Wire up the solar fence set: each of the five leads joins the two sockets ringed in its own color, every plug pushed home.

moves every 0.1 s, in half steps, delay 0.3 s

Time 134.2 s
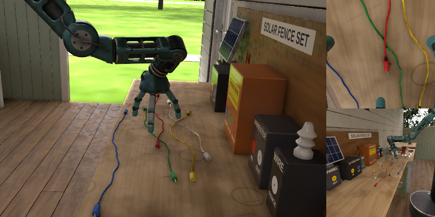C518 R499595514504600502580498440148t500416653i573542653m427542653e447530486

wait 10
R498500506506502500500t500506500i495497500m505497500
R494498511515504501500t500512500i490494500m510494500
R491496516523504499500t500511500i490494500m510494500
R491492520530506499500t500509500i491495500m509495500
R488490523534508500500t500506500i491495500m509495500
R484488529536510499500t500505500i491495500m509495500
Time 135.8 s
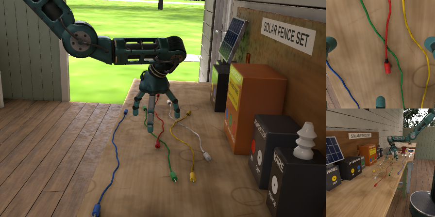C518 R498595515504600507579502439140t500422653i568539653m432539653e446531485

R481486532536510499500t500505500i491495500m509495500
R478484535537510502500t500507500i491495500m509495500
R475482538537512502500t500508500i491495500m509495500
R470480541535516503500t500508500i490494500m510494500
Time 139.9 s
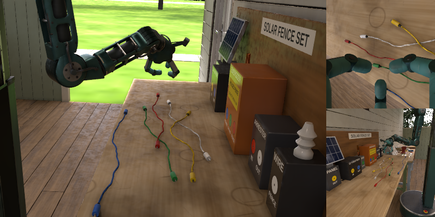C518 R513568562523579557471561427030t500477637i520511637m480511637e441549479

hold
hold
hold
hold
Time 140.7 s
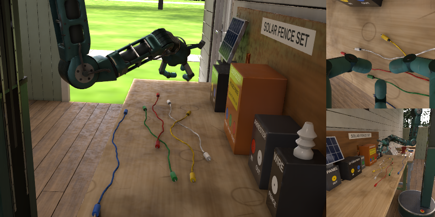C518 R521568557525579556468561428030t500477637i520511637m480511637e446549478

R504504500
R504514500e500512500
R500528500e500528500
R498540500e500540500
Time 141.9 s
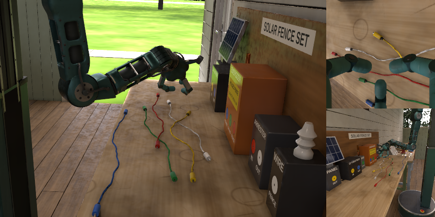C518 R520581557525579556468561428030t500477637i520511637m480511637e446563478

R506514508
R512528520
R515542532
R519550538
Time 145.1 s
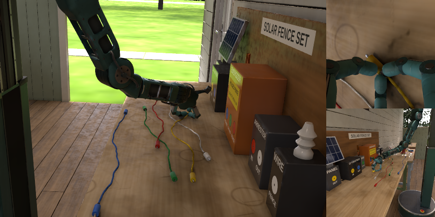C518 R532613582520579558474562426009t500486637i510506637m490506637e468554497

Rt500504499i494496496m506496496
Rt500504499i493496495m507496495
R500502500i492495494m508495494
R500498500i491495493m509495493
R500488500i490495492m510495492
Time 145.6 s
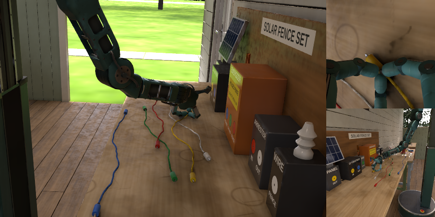C518 R532613582520579558474562426007t500488635i510506637m490506637e468554497

R500480500t500502500i489494491m511494491
R500470500t500504498i490494492m510494492
R498464498t500504498i489494492m511494492
R498462500i489493491m511493491
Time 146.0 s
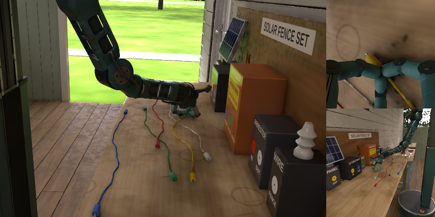C518 R532612582520579558474561426004t500491634i509505637m491505637e468554497

R500466500t500503499i488493491m512493491
R500480500t500504498i487492490m513492490
Ri486492489m514492489
Rt500505497i485491488m515491488
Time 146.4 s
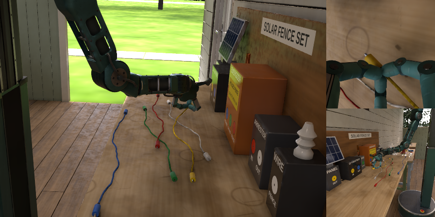C518 R532605582520579558474561426002t500494633i509505637m491505637e466556495

Ri484491487m516491487
R500496500t500506496m516491486
R500488500i483490486m517490486
R502476496t500507496i482490485m518490485
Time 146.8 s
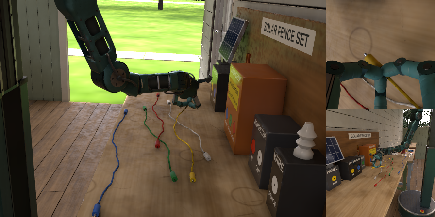C518 R532603582520579558474561426001t500494633i509505637m491505637e465556495

R508460484504504498500t500507495i482489484m518489484
R517452466506512494500
R525462437510522490500
R534476411512528488500
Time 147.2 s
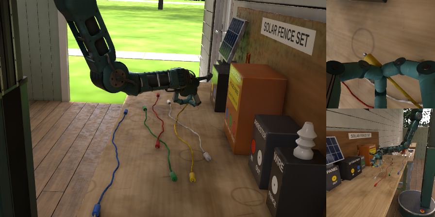C518 R533599581521579558474562426001t500495633i509505638m491505638e465556494

R534488397512532488500t500508494i481489483m519489483
R532492395510534488500t500509493i479488480m521488480
R528494393510534490500t500510492i478487479m522487479
R524494393510534492500t500511492i477487478m523487478
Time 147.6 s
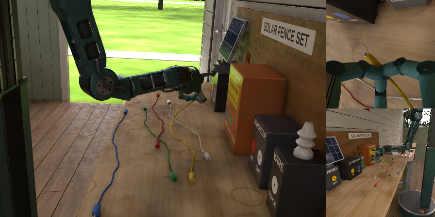C518 R539592567536572559467569436001t500495633i509505638m491505638e458560487

R520494390508536494500i477487477m523487477
R514492390508536496500t500511491i476486476m524486476
R508492390508536496500
R504494392506536496500
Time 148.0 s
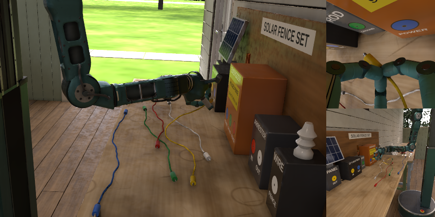C518 R545591543554565553457576451000t500495633i509505638m491505638e448562478

R500498396504538498500
R498500402504540500500
R496502408504540500500
R494500412504540500500
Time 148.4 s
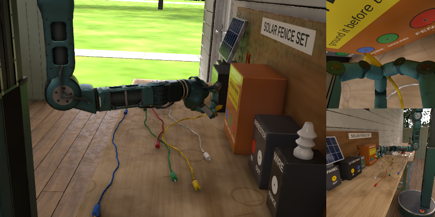C518 R547589520568561540448579467000t500495633i509505638m491505638e437563473

R492502412504540502500t500510492i478487478m522487478
R494502412502540502500i477487477m523487477
R494500410502538502500t500512491i476486476m524486476
R494500404502538504500
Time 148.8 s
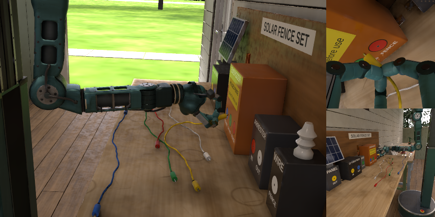C518 R546589499577561521441580487000t500495633i509505638m491505638e428562471

R494502396502538504500t500510492i478487478m522487478
R492502392500538504500t500511491i477487477m523487477
R490502390500534502500t500510492i478487478m523487478
R486502392500532502500t500511491i477487477m523487477
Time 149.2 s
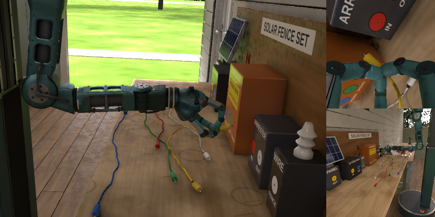C518 R545589479578562501438578505000t500495634i509505639m491505639e424562471

R482502392502532502500t500510493i479488480m522488480
R476500393500532502500t500511491i477487477m523487477
R470498395500532502500t500512491i476486476m524486476
R464496395500532502500
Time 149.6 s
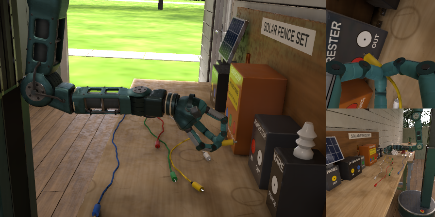C518 R542590455575564483440577521000t500495634i509505638m491505639e423562474

R460492397500532500500t500510492i478487478m522487478
R456488401498532500500t500509493i479488480m521488480
R450484403498534500500t500511492i477487478m523487478
R446480407498534500500t500512490i476486475m524486475
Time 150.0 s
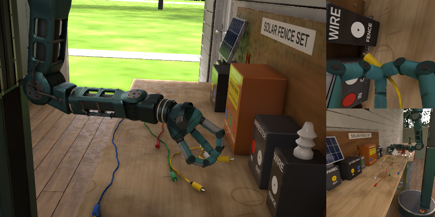C518 R535590432569565467445576535000t500495634i509505639m491505639e423562478

R446480413498532500500
R452480423500528500500
R461484441500522500500t500511492i477487478m523487478
R471488457498516500500t500508494i480488482m520488482
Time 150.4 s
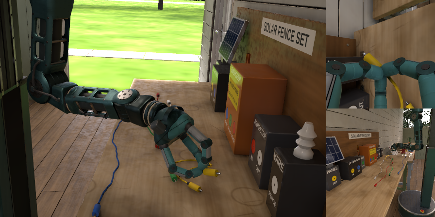C518 R524587412559564451455576547000t500495634i509505639m491505639e425562481

R483492476498510500500i481489483m519489483
hold
hold
hold
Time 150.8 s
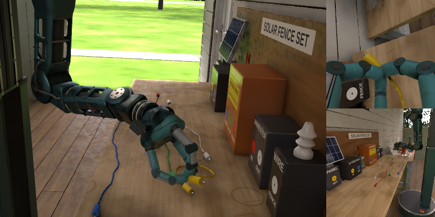C518 R517584400552564443463577552000t500495634i509505639m491505639e427562482

hold
hold
hold
hold
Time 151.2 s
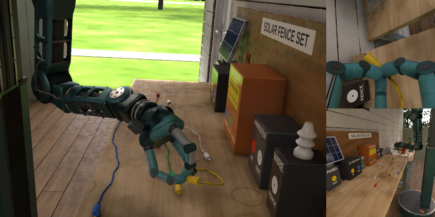C518 R516584400551564443463577553000t500495634i509505639m491505639e427562482

hold
hold
B500500501
B500500504
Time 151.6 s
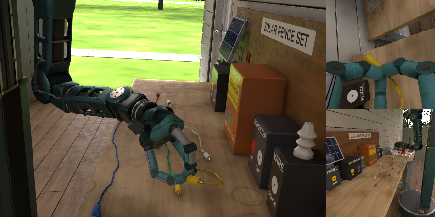C518 R516584400551564443463577553000t500495634i509505639m491505639e427562482

B500500511
B500500518
B500500525
B500500532
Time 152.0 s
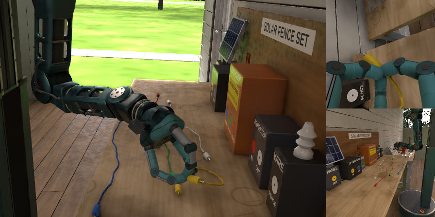C518 R517584400551564443463577552000t500495634i509505639m491505639e427562482

R502500502 B500500538
B500500544
B501500550
B501500555
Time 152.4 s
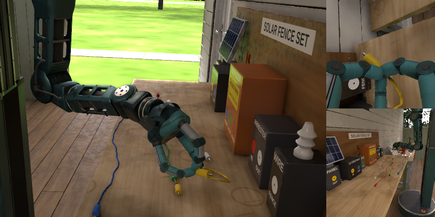C518 R522584408556564447459577549000t500495634i509505639m491505639e427562482

B500500561
B500500566
B501500570
B501500573
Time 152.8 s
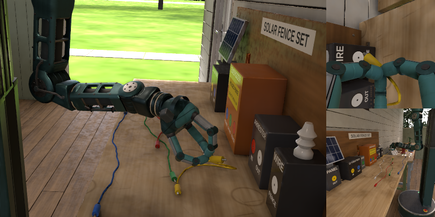C518 R531584425563564456452577542000t500495634i509505639m491505639e425562483

B500500577
R501500503 B500500580
B501500583
B501500586
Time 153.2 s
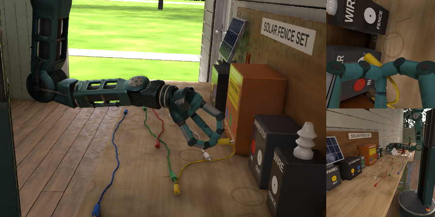C518 R539584450571564470444577531000t500495634i509505639m491505639e423562484

B501500587
R500500500 B501500587
B501500587
B501499588
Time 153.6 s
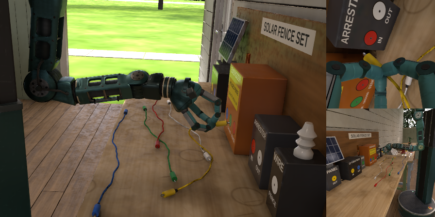C518 R541584480576564489438577517000t500495634i509505639m491505639e420562485

B501499586
B501499585
B500499583
B500499582
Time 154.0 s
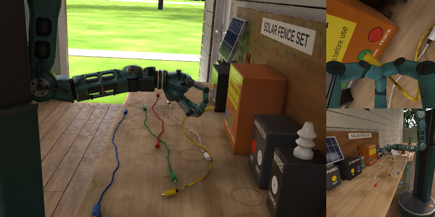C518 R535584511576564508436577501000t500495634i509505639m491505639e417562485

B501499577
B501499574
B501499570
B501499566
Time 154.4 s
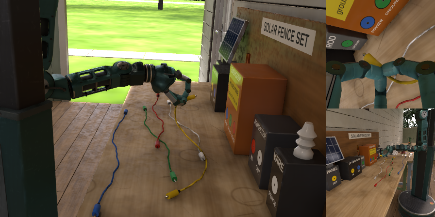C518 R523584538572564526438577485000t500495634i509505639m491505639e415562485

B501499561
B501499556
B501499550
R502500498 B501499544
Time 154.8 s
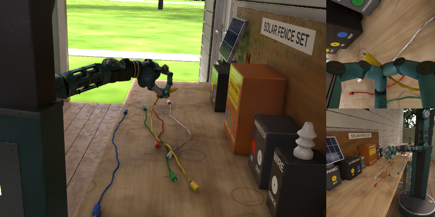C518 R508584558565564540442577473000t500495634i509505639m491505639e412562484

B500499539
B500499532
B501499524
B501499517
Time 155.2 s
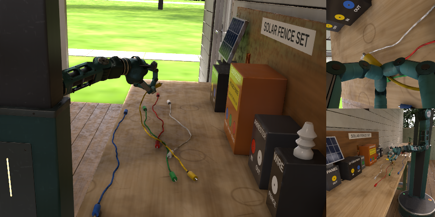C518 R495584570559564549446577465000t500495634i509505639m491505639e411562483

R502500500 B501499512
hold
B504499501
B511499500
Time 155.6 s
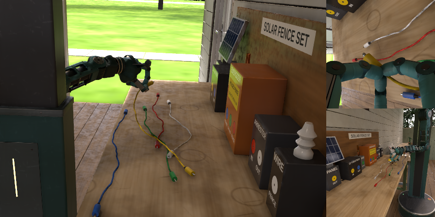C518 R488584574555564553449577461000t500495634i509505639m491505639e410562482

B520499502
B528499506
B536500510
B543500511
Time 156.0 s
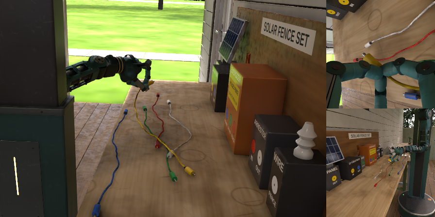C518 R489583576556564553449577462000t500495634i509505639m491505639e410562484

B549501511
B555501510
B561501509
B565501507
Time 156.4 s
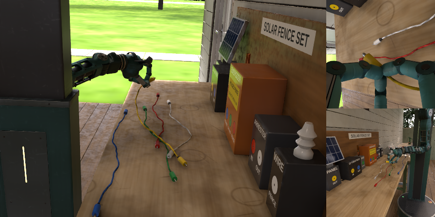C518 R490584592556564553448577462000t500495634i509505639m491505639e410562499

B568502507
B570502506
B572502504
B574502502
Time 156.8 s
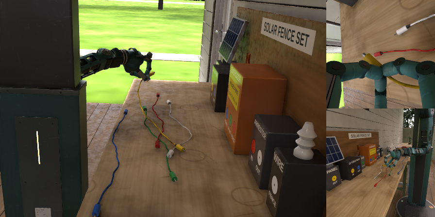C518 R489584619556564553449577461000t500495634i509505639m491505639e410562524

B573502501
B572502500
B570502498
B566501497
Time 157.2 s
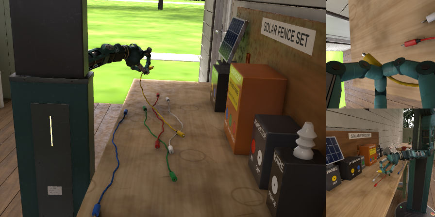C518 R487584650555564554449577461000t500495634i509505639m491505639e409562554

B563501496
B557501497
B552501498
B546501498
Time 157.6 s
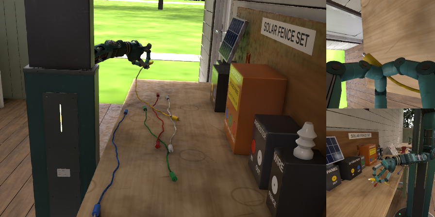C518 R486584680555564553449577461000t500495634i509505639m491505639e408562584

B539501498
B531501498
B523501497
B516501498
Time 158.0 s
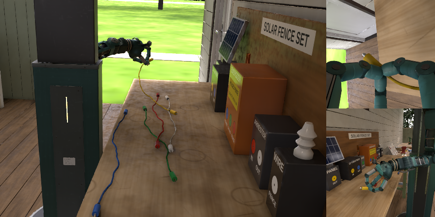C518 R486584701555564553449577461000t500495634i509505639m491505639e408562606

hold
hold
hold
hold
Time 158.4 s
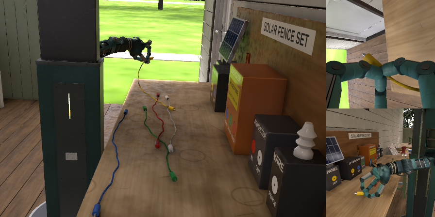C518 R486584710555564553449577461000t500495634i509505639m491505639e408562617

hold
hold
hold
hold
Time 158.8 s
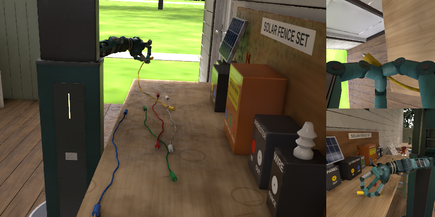C518 R486583709555564553449577461000t500495634i509505639m491505639e408562617

hold
B500500500
hold
hold
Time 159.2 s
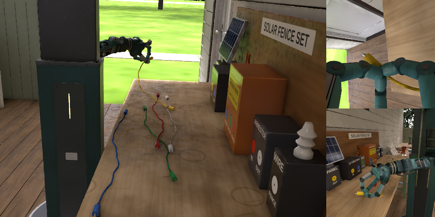C518 R486584710555564553449577461000t500495634i509505639m491505639e408562617

hold
R502500498
R515506491498506502500
R531512484496514504500
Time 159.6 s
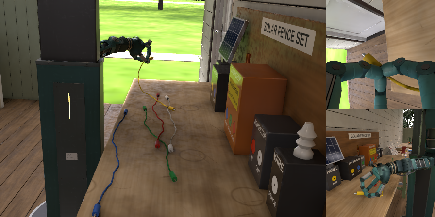C518 R486584710555564553449577461000t500495634i509505639m491505639e408562617

R550516475496520504500
R566520468496526504500
R579518459496530504500
R587516453494532504500t500509493i480488481m520488481
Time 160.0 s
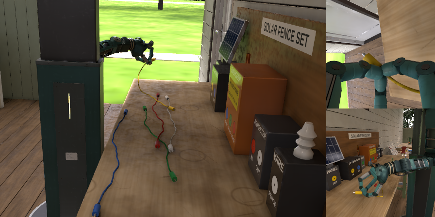C518 R490585707557566549445575463000t500495634i509505639m491505639e408562619

R589512450494532504500t500510492i478487479m522487479
R589506452496530502500t500512490i476486476m524486476
R589504450498530500500i476486475m524486475
R589504450498530502500
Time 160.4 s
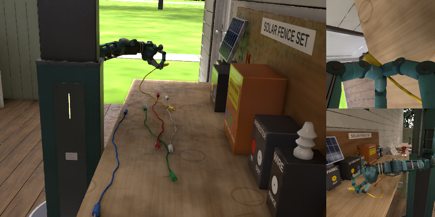C518 R508589698564569533436572473000t500495634i509505639m491505639e412563625

R588504447496530502500
R588504447496530504500
R587508449496530506500
R585512453495528508500
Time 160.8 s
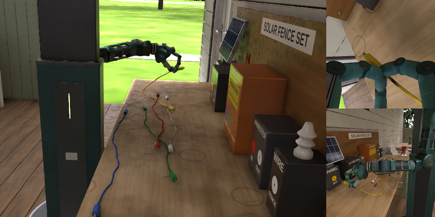C518 R527590687569570518431571486000t500495634i509505639m491505639e421563633

R579516463497522508500
R570518474498514506500
R553516485
R535512492500502502500
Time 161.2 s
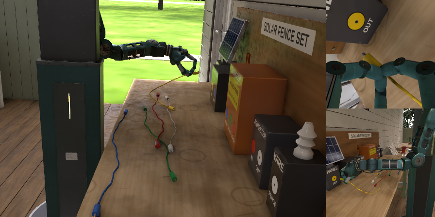C518 R545593676567574501426567499000t500495634i509505639m491505639e434560640

R516506497t500511491i477487477m523487477
Rt500508494i481489483m519489483
hold
hold
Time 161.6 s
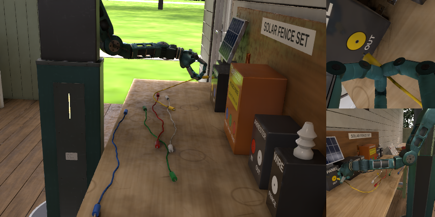C518 R555596673565576498424565502000t500495634i509505639m491505639e445556644

hold
hold
R500500500
hold
hold
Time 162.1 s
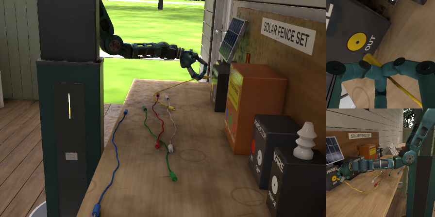C518 R555596673565576498424565502000t500495634i509505639m491505639e446556644

hold
R502500500
R510502499500500506500
R520502497501498514500
R524502496501498518500
R524502496501498518500
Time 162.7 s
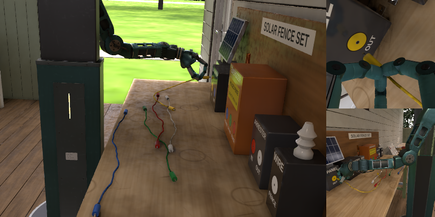C518 R556596673565576498424565502000t500495634i509505639m491505639e446556644

R520500497
R516498499
R512500499
R514498499
